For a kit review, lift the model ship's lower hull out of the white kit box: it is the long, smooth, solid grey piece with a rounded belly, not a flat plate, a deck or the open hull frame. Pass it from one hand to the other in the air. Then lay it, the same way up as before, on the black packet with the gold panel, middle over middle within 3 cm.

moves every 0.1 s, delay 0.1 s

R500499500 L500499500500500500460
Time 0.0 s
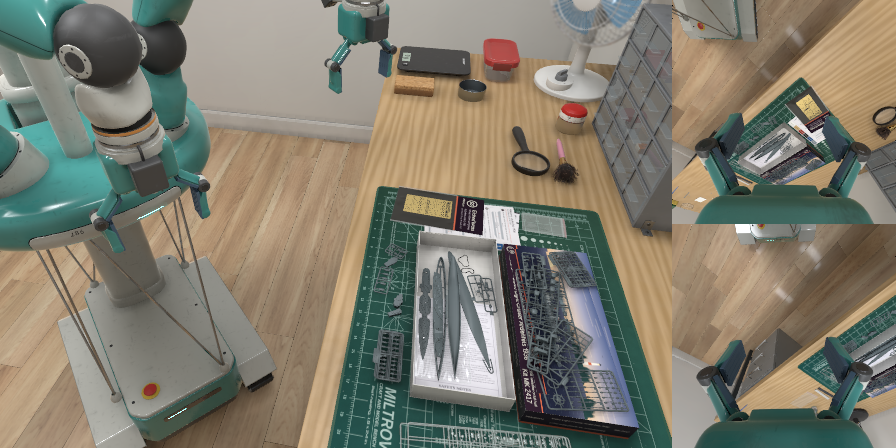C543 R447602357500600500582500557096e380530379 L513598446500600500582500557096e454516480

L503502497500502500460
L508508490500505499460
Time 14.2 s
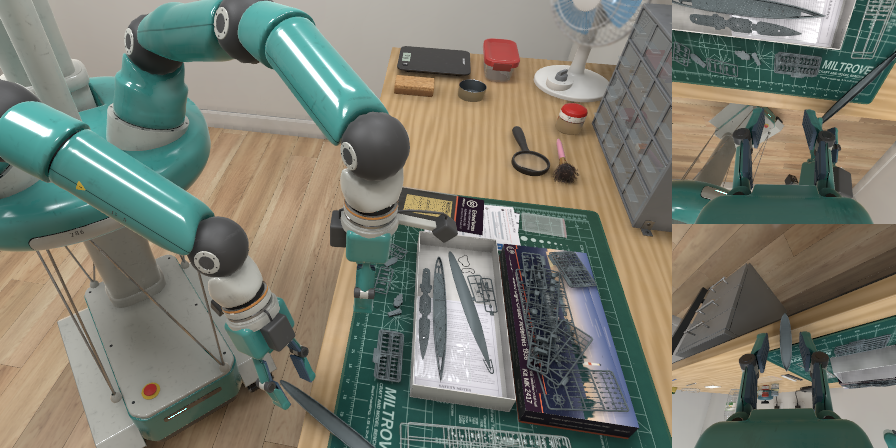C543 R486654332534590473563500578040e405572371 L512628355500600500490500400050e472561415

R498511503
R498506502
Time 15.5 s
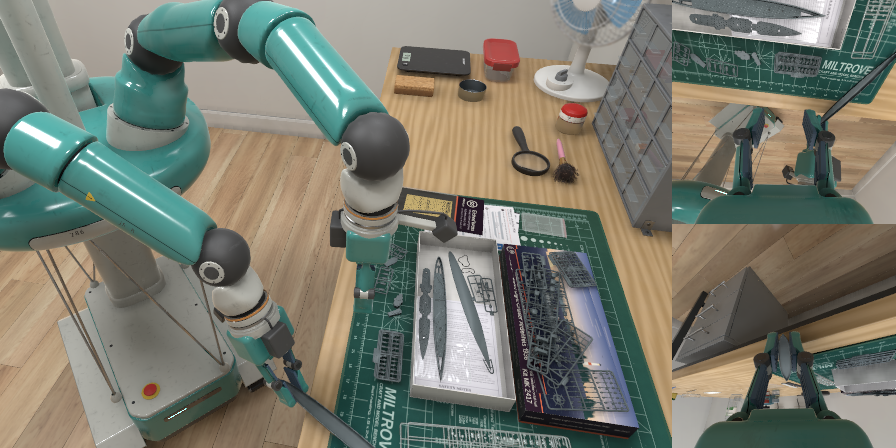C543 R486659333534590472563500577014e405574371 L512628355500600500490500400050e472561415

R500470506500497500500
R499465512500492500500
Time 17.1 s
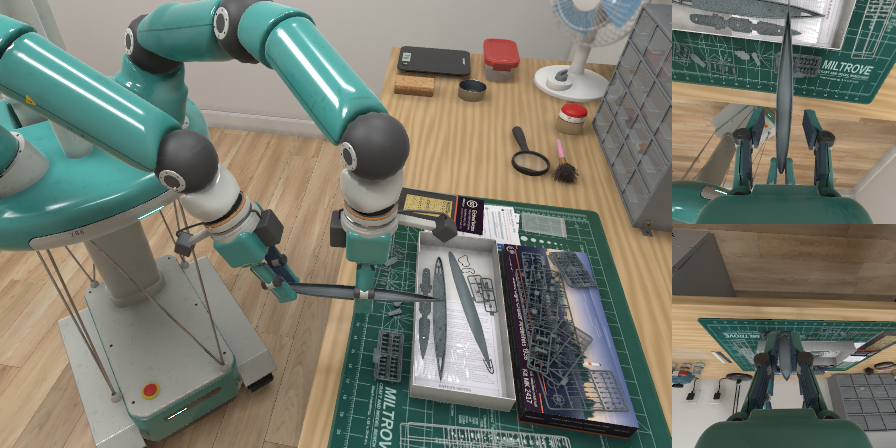C543 R484631358543590496510500600014e396547376 L512628355500600500490500400050e472561415

hold
hold
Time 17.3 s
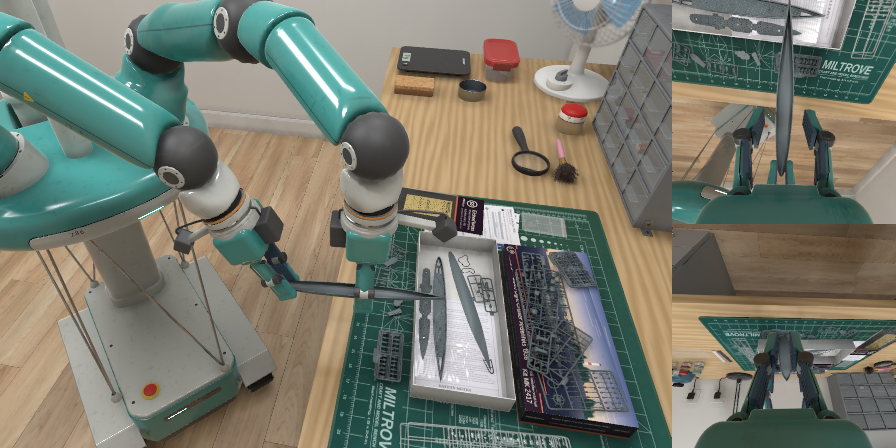C543 R484630358543590496510500600014e396547376 L512628355500600500490500400050e472561415

L499500501500500500486
L500501501500500500463
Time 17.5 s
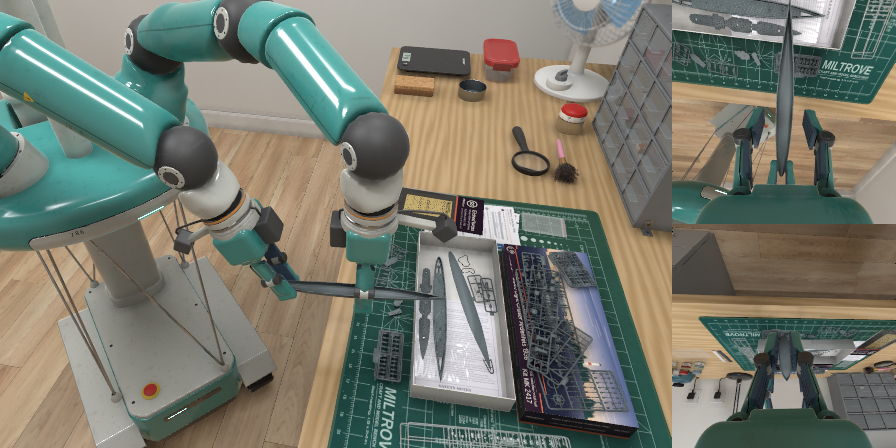C543 R484630358543590496510500600014e396547376 L512628355500600500490500400050e472561415

hold
hold
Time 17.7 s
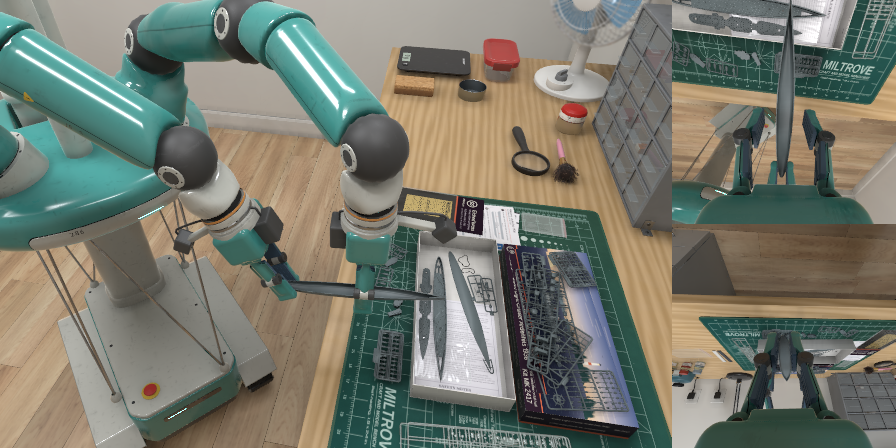C543 R484630358543590496510500600014e396547376 L512629355500600500490500400050e472561415

hold
hold
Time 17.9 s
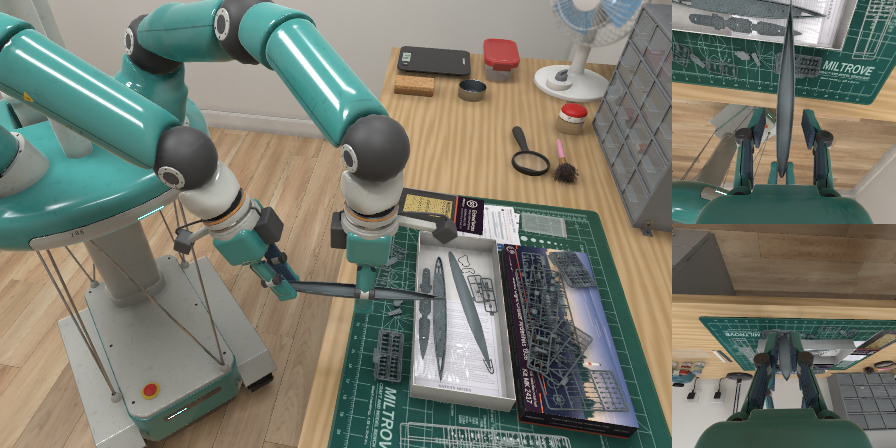C543 R484630358543590496510500600014e396547376 L512629355500600500490500400043e472562415

hold
hold
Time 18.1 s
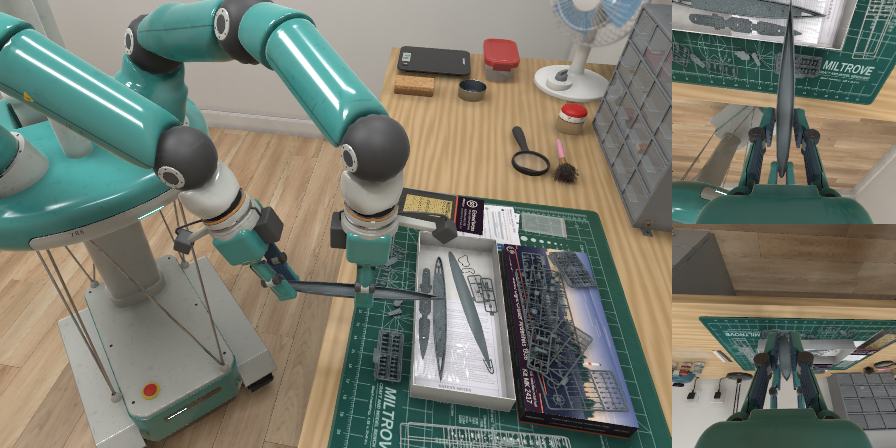C543 R484630358543590496510500600014e396547376 L512629355500600500490500400021e472562415

hold
hold
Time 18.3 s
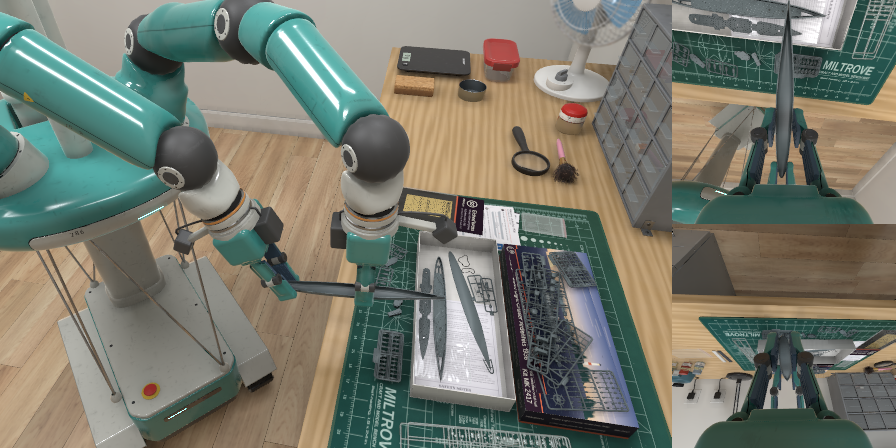C543 R484630358543590496510500600014e396547376 L512629355500600500490500400020e472562415

hold
R500498501500500499526 L499498501500500500490
hold
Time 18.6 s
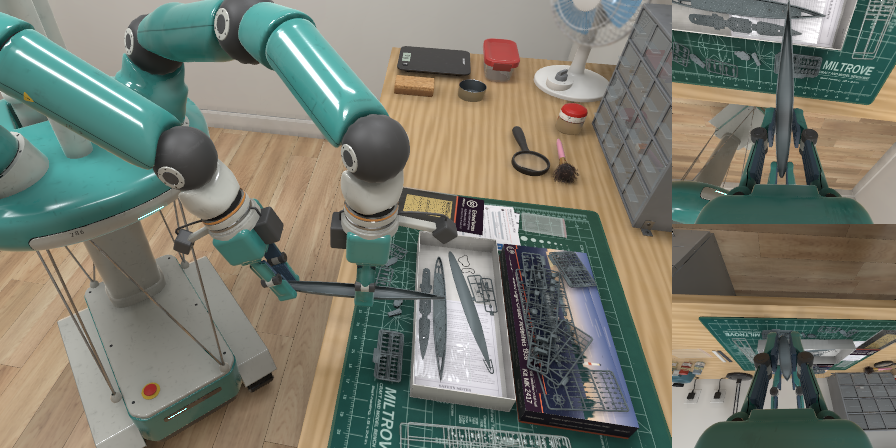C543 R484630358543590496510500600014e396547376 L512629355500600500490500400020e472561415

L499498500
hold
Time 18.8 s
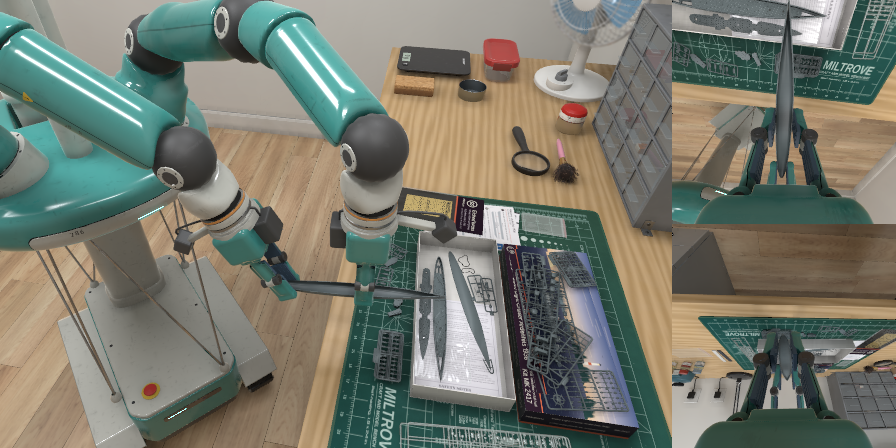C543 R484630358544590496510500600019e395546376 L512629355500600500490500400020e472561415

hold
hold
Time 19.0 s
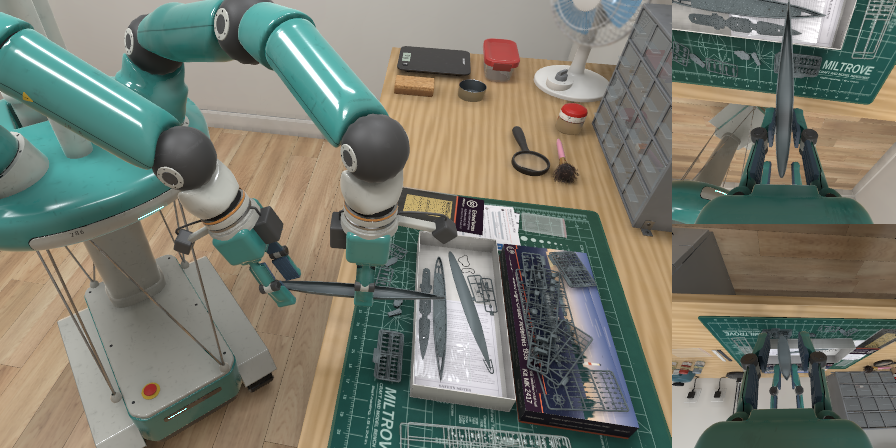C543 R484630358544590496510500600040e395546376 L512629355500600500490500400020e472561415

R496494501
R491484501
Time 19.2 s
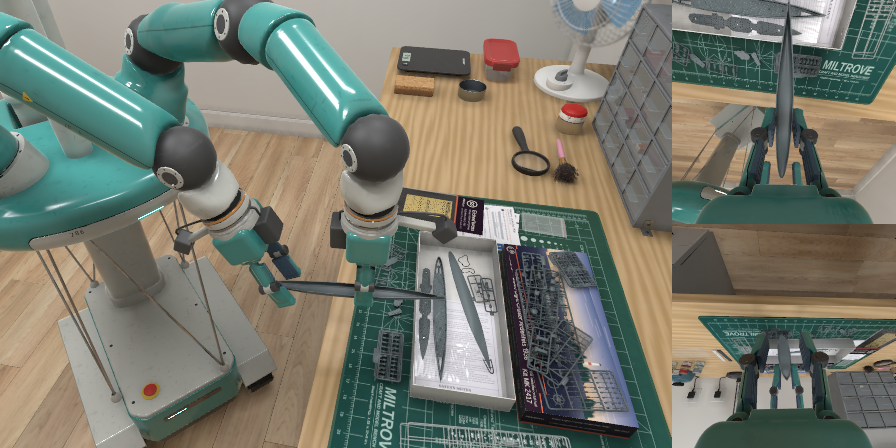C543 R484630358544590496510500600040e395546376 L512629355500600500490500400020e472562415

R480476502 L502499505
R466474504 L506500512
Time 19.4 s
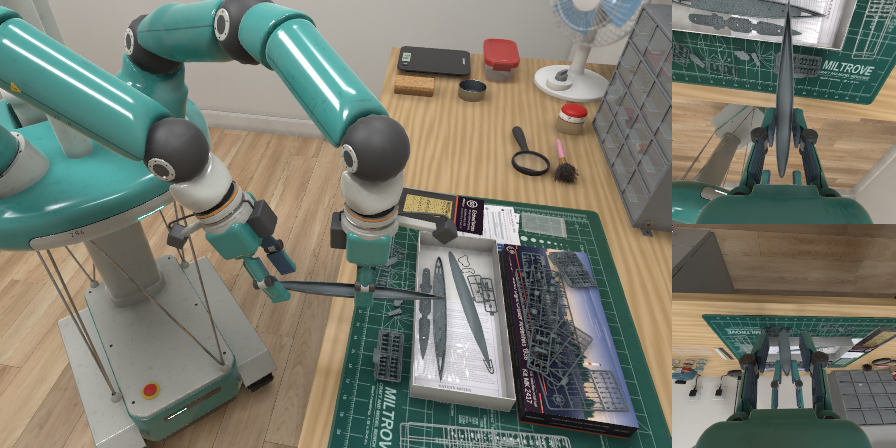C543 R481626358544590496510500600040e393544376 L512629355500600500490500400020e472562415

R462479505 L513500523
R468487505 L519502534500501500500
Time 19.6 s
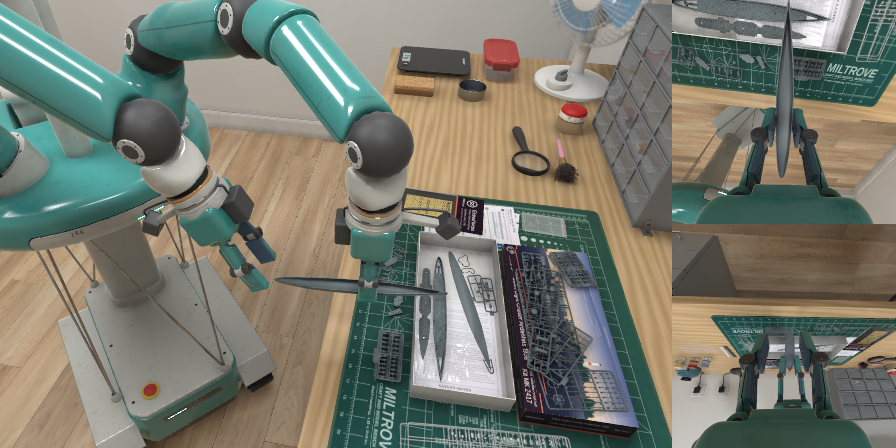C543 R473620359544590496510500600040e387537376 L514629359500600500490500400020e473560416

R479495503 L524503541500502500500
R491498501 L526505544500502500500
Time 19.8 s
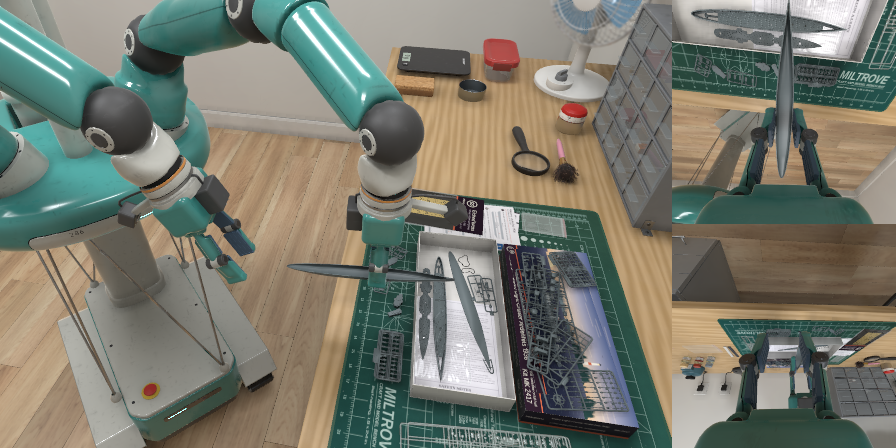C543 R467619360544590496510500600040e381532377 L518630367500600500489500401020e475557421

L527504546
L527504546500501500500
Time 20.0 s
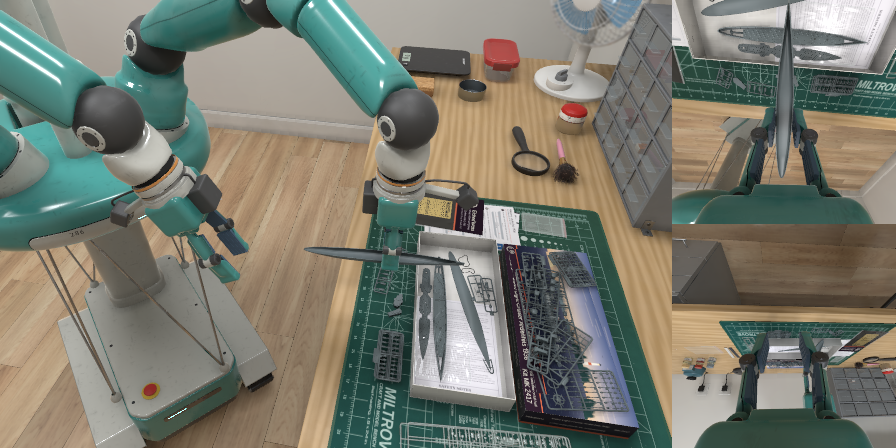C543 R466619360544590496510500600040e379531376 L524632376500600500488500401020e479554428

R500499501 L527504546500502500500
L527504546
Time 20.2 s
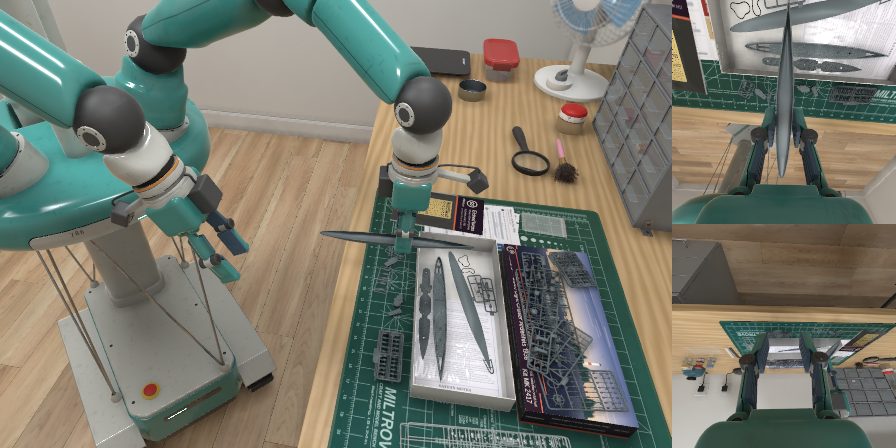C543 R466619360544590496510500600040e379531376 L530633386500600500487500401020e482552434

L527504546500501499500
L526504546500502499500
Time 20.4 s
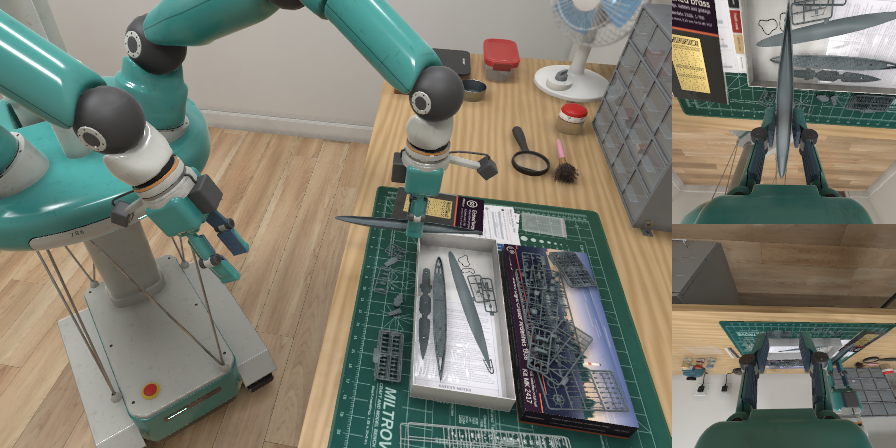C543 R466619360544590496510500600040e379531376 L536634396500600499486499401020e484552440

L526504546
L527504546501501500500
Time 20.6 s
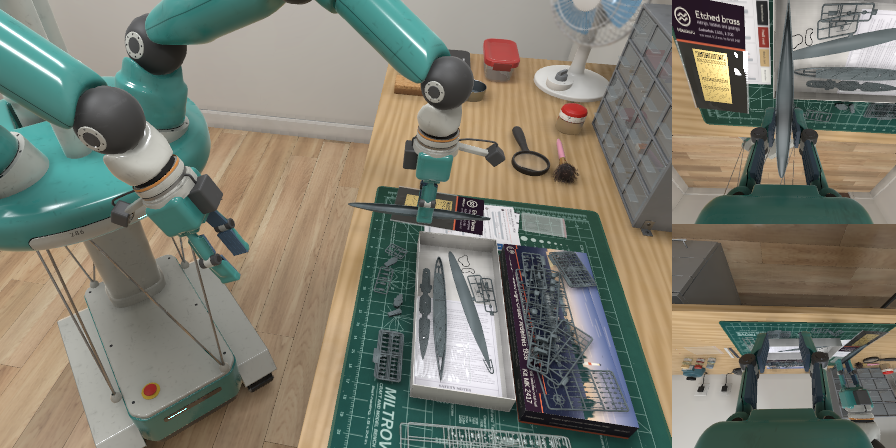C543 R466619360544590496510500600040e380531376 L542635406500600499484499401020e487551445

L527507545501501500500
L526512543500502500500
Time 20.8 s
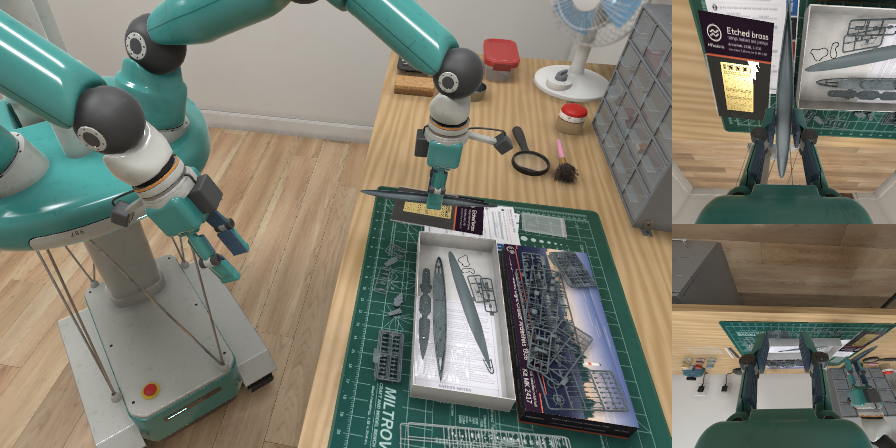C543 R466619360544590496510500600040e380531376 L548636416500600500484500401020e489553450

L522521537
L517532529
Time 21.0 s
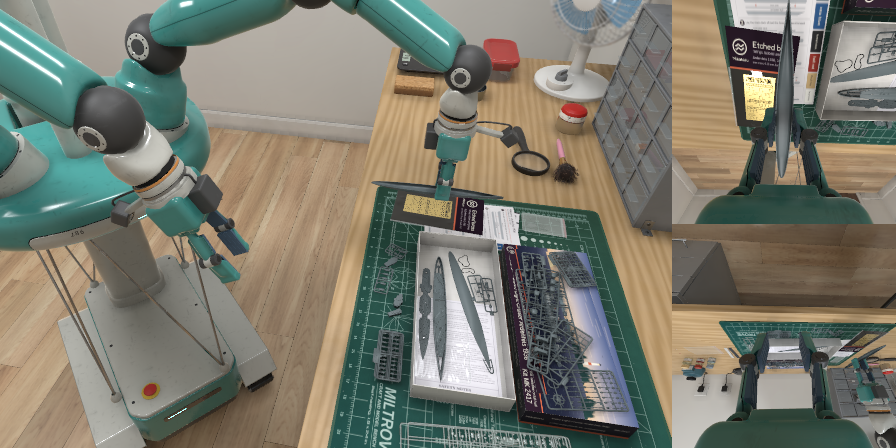C543 R466619360544590496510500600040e380531376 L553640425500600500482499402020e492556454

L510534518
L504526508
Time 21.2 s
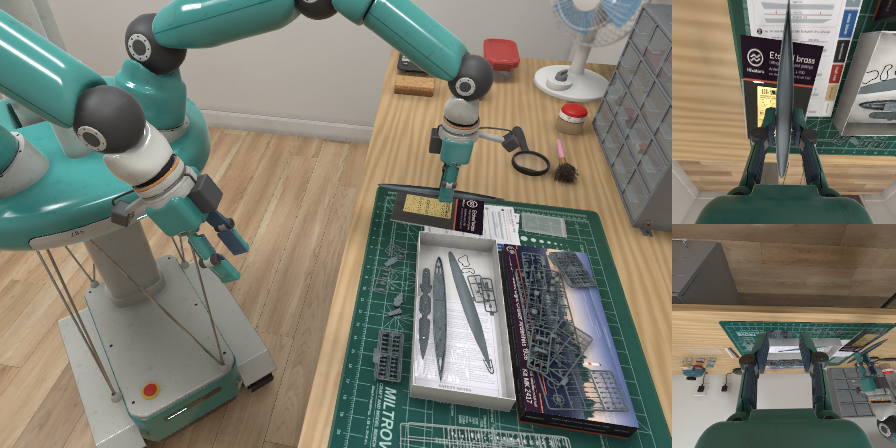C543 R466619360544590496510500600040e380531376 L556648431499600500482499402020e494561457

L501515502
L500506500
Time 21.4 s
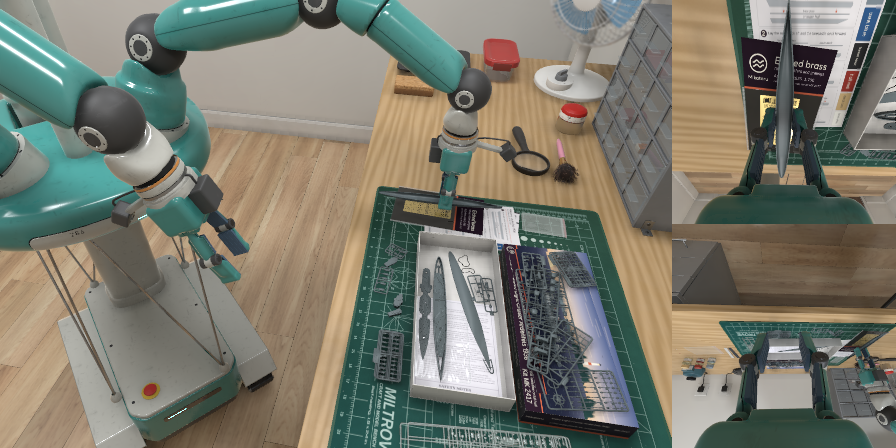C543 R466619360544590496510500600040e380531376 L557653432500600500482500402020e496565457

hold
L499499500500501500500
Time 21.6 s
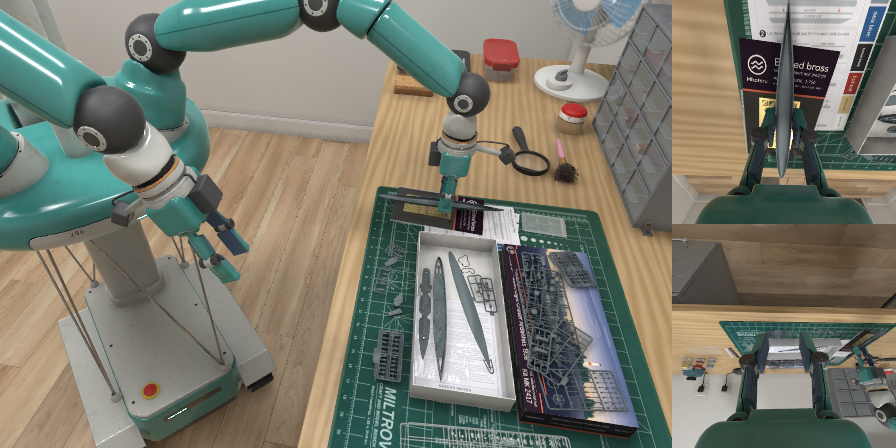C543 R466619360544590496510500600040e380531376 L557654432500600500482500402020e496566457

L499499500
L500499500500500500500
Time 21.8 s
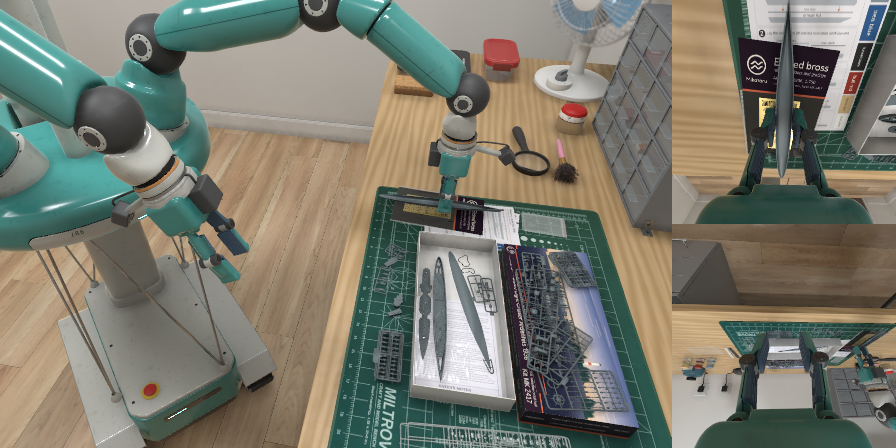C543 R466619360544590496510500600040e380531376 L557654432500600500481500402020e496566457

hold
hold
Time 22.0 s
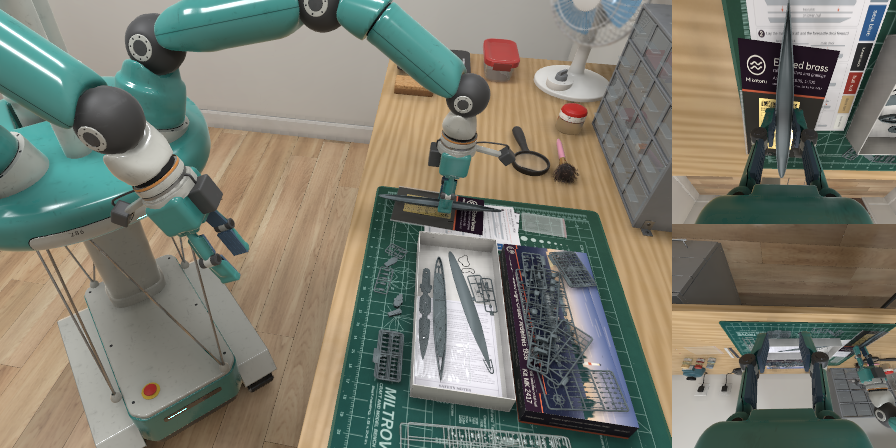C543 R466619360544590496510500600040e380531376 L557654432500600500482500402020e496567457

hold
L499499501
L499502501
L500504501
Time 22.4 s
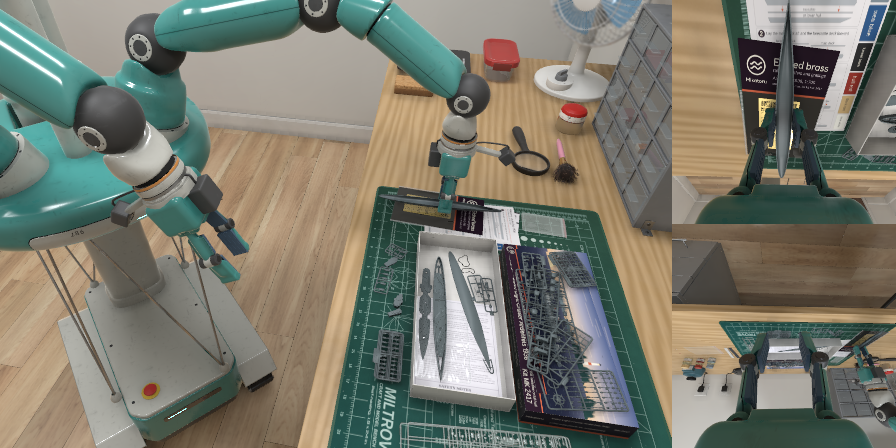C543 R466619360544590496510500600040e380531376 L557654432500600500482500402020e496567457

L500503500
L500502500
